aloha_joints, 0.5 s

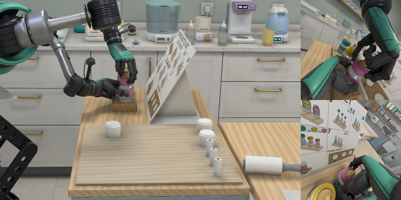R joints 110 32 -114 98 85 -106 152, 475 -190 116, 1 0 -100, 0 -100 0, 44, tips 16 18 124, 24 77 125, 6 76 125, -11 43 56, -22 42 51. L joints 82 -17 -118 81 -164 100 17, 471 -189 65, 80 -48 -36, -52 -86 -1, 50, tips 16 -16 124, 24 -80 126, 6 -80 125, -10 -43 55, -22 -42 50. Torso joints 312. Base. Camera -542 -1703 642, 57 76 -32, 80 -59 2
[1.429, -0.294, -2.055, 1.412, -2.862, 1.746, 0.299, 0.52, 0.016, -0.016, 0.124, 0.024, -0.080, 0.126, 0.006, -0.080, 0.125, -0.010, -0.043, 0.055, -0.022, -0.042, 0.050, 1.922, 0.550, -1.987, 1.711, 1.479, -1.855, 2.646, 0.46, 0.016, 0.018, 0.124, 0.024, 0.077, 0.125, 0.006, 0.076, 0.125, -0.011, 0.043, 0.056, -0.022, 0.042, 0.051, 0.312, 0.000, 0.000, 0.000]

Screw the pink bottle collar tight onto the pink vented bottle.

[1.426, -0.296, -2.057, 1.408, -2.863, 1.746, 0.301, 0.36, 0.017, -0.037, 0.120, 0.023, -0.069, 0.124, 0.006, -0.069, 0.123, -0.010, -0.043, 0.055, -0.021, -0.042, 0.051, 1.925, 0.547, -1.996, 1.707, 1.485, -1.847, 2.642, 0.52, 0.015, 0.014, 0.124, 0.024, 0.081, 0.125, 0.006, 0.079, 0.125, -0.011, 0.043, 0.055, -0.021, 0.041, 0.051, 0.313, 0.000, 0.000, 0.000]
